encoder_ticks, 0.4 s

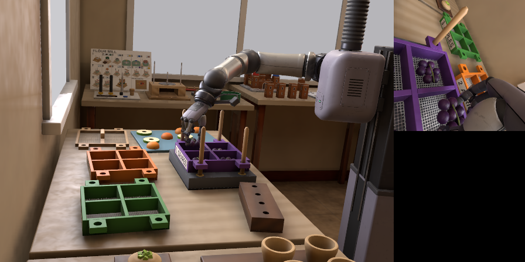R joints 90 15 82 87 -106 -48 28, 514 147 85, 0 0 -100, 62 78 0, 26, tips 13 13 105, 13 65 105, 5 37 56, -8 35 50. Torso joints 791. Base. Camera 475 1317 420, 3 -97 -25, -100 -4 7
3077,2217,2979,3041,842,1503,2372,26,13,13,105,13,65,105,5,37,56,-8,35,50,791,0,0,2048

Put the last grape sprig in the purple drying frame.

3050,2210,2952,3026,818,1539,2374,11,15,18,104,13,60,105,5,37,56,-8,35,50,791,0,0,2048
